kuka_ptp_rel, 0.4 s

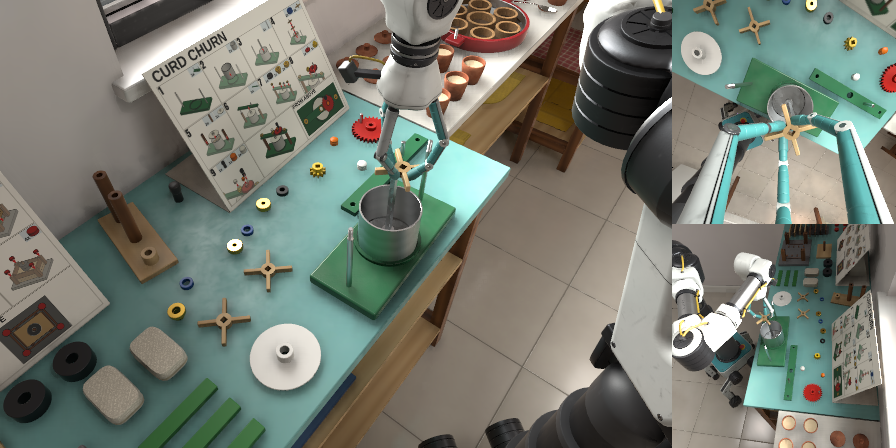R joints 81 120 -78 141 -86 88 -17, 184 -401 1012, 0 -2 -100, -79 -61 1, 15, tips 0 -4 199, 16 8 199, -18 9 199. Torso joints 392. Base. Camera 401 134 1556, -14 -63 -76, -98 22 0

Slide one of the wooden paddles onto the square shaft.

PTP_REL {A1 -0.56, A2 -1.26, A3 0.03, A4 -1.07, A5 -0.75, A6 0.15, A7 1.16}
GRIP(0.0)
